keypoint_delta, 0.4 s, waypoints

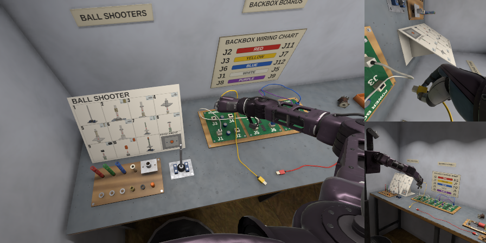R 161 548 485, -15 64 75, -99 -8 -12, 5, tips 12 27 104, 13 50 105, 6 38 53, -9 36 47, -18 35 43. Base. Camera 1525, 0 81 59, 100 0 0

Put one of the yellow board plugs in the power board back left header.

R502560516491483513500486511t504520493i504479491m500500500r500500500l500500500
